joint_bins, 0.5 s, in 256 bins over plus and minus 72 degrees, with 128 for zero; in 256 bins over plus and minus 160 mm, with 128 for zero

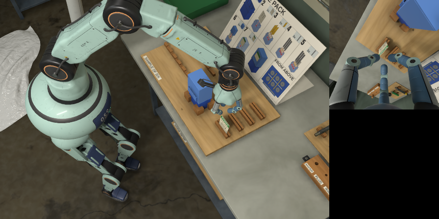R joints -8 32 89 -1 52 -49, 532 79 961, -1 0 -100, 53 85 0, 22, tips 0 -20 145, 17 10 145, -16 9 145. Torso joints 286. Base. Camera 619 -594 2067, -22 47 -86, 94 34 -6

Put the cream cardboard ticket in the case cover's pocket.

129 136 126 129 122 142 35 128 126 130 132 131 131 123 131 130 128 128 128 128
